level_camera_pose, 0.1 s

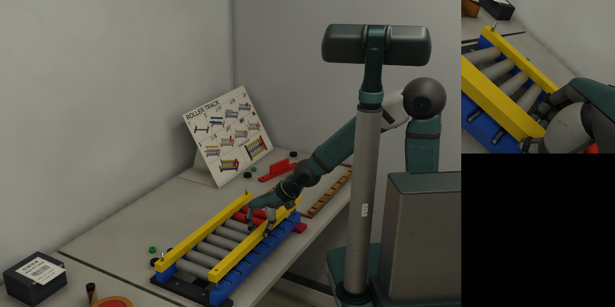R 64 848 1331, -9 100 -5, -88 -5 48, 18, tips 17 30 125, 23 64 125, 6 63 125. Base. Camera 955, -1 41 91, 100 2 0
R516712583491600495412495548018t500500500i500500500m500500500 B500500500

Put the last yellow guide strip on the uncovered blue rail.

R516712582491599495412495548003t503530488i498486495m499486494
